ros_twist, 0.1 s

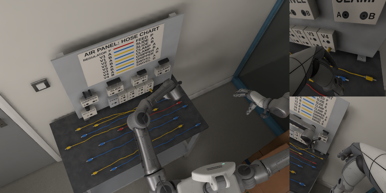R 455 -299 396, 16 24 -96, 94 27 23, 104, tips 9 -10 133, 25 112 135, 6 113 135, -11 113 131. L 755 27 97, 22 -41 -88, -56 -80 23, 13, tips 16 -30 122, 18 -72 124, 7 -46 80, -11 -43 71. Base. Camera -90 383 1598, 49 -11 -87, -17 -98 2

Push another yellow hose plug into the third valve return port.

right_twist: {linear: {x: 0.000, y: 0.000, z: 0.000}, angular: {x: 0.00, y: 0.00, z: 0.00}}
right_gripper: {position: 0.104}
right_thumb: {thumb_x: 0.000, thumb_y: 0.000, thumb_z: 0.000}
right_index: {index_x: 0.000, index_y: 0.000, index_z: 0.000}
right_middle: {middle_x: 0.000, middle_y: 0.000, middle_z: 0.000}
right_ring: {ring_x: 0.000, ring_y: 0.000, ring_z: 0.000}
left_twist: {linear: {x: 0.050, y: -0.092, z: -0.042}, angular: {x: 0.21, y: -0.12, z: -0.61}}
left_gripper: {position: 0.013}
left_thumb: {thumb_x: 0.000, thumb_y: 0.000, thumb_z: 0.000}
left_index: {index_x: 0.000, index_y: 0.000, index_z: 0.000}
left_middle: {middle_x: 0.000, middle_y: 0.000, middle_z: 0.000}
left_ring: {ring_x: 0.000, ring_y: 0.000, ring_z: 0.000}
cmd_vel: {linear: {x: 0.000, y: 0.000}, angular: {z: 0.00}}
